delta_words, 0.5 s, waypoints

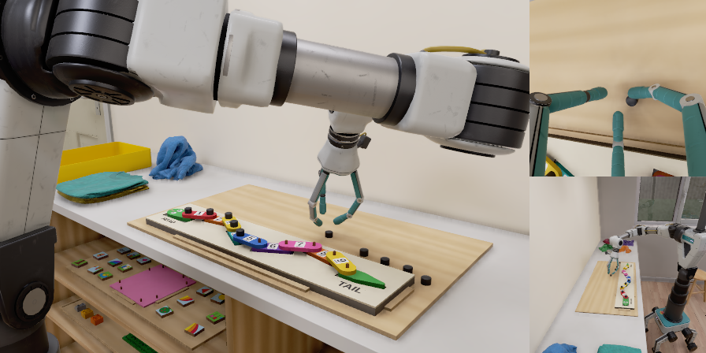R 129 357 958, -9 92 38, 21 39 -90, 32, tips 0 -23 199, 19 11 199, -19 11 199. Base. Camera 409, -1 26 96, 100 2 0

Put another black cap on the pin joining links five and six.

R left 2 down 10 away 4 tipnear 23 tipright 5 open 1i499501500m501501500 B500500500
